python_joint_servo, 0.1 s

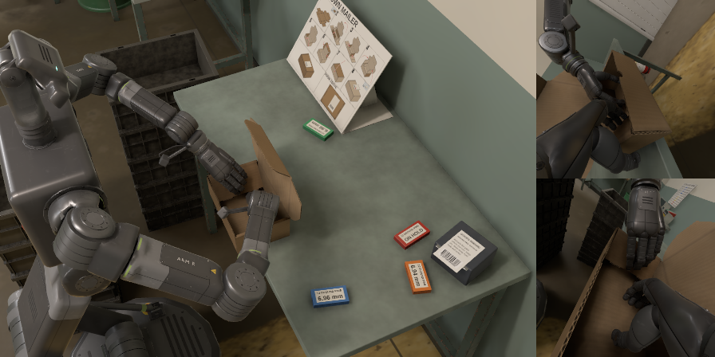R joints 56 29 -84 86 73 -42 -23, 437 -17 17, 2 0 -100, 26 97 0, 55, tips 15 14 124, 21 85 125, 5 82 125, -12 83 122, -27 86 109. L joints 41 50 -74 111 41 -36 -23, 419 127 47, 46 8 -88, -16 99 0, 63, tips 15 -11 124, 21 -91 125, 4 -87 125, -12 -82 122, -28 -80 110. Torso joints 374. Base. Camera 72 -1005 1415, 25 60 -76, 91 -41 -3
right.servo_j([0.973, 0.504, -1.474, 1.503, 1.282, -0.725, -0.402])
right.gripper.move(0.055)
right.move_thumb(0.015, 0.014, 0.124)
right.move_index(0.021, 0.085, 0.125)
right.move_middle(0.005, 0.082, 0.125)
right.move_ring(-0.012, 0.083, 0.122)
right.move_little(-0.027, 0.086, 0.109)
left.servo_j([0.721, 0.880, -1.286, 1.939, 0.718, -0.630, -0.409])
left.gripper.move(0.063)
left.move_thumb(0.015, -0.011, 0.124)
left.move_index(0.021, -0.091, 0.125)
left.move_middle(0.004, -0.087, 0.125)
left.move_ring(-0.012, -0.082, 0.122)
left.move_little(-0.028, -0.080, 0.110)
torso.move(0.374)
base.move(0.000, 0.000, 0.000)

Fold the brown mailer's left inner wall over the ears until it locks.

right.servo_j([0.964, 0.504, -1.480, 1.492, 1.277, -0.720, -0.408])
right.gripper.move(0.056)
right.move_thumb(0.015, 0.012, 0.125)
right.move_index(0.021, 0.083, 0.125)
right.move_middle(0.004, 0.081, 0.125)
right.move_little(-0.027, 0.085, 0.109)
left.servo_j([0.759, 0.881, -1.322, 1.913, 0.791, -0.613, -0.484])
left.gripper.move(0.059)
left.move_thumb(0.015, -0.015, 0.124)
left.move_index(0.021, -0.090, 0.125)
left.move_middle(0.004, -0.087, 0.126)
left.move_ring(-0.012, -0.077, 0.122)
left.move_little(-0.028, -0.078, 0.110)
